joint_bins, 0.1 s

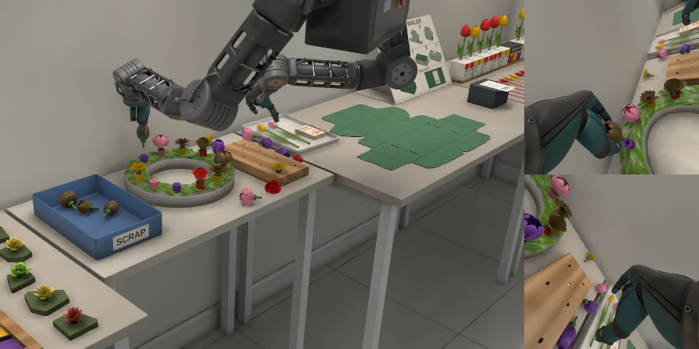R joints -17 18 -37 120 -43 -95 43, 314 -213 146, -15 -48 -87, 95 -30 0, 47, tips 15 4 125, 15 89 125, 6 44 75, -10 41 66. L joints 27 14 -35 74 48 -59 -39, 562 57 127, 0 0 -100, -49 87 0, 15, tips 15 -26 124, 15 -68 125, 7 -44 65, -10 -41 57. Torso joints 532. Base. Camera -508 1560 866, 38 -82 -43, -90 -44 4

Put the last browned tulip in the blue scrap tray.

128 128 128 128 128 128 128 126 128 128 128 128 128 128 128 128 128 128 128 128 128 128 128 128 128 128 128 1 128 128 128 128 128 128 128 128 128 128 127 127 128 128 128 128
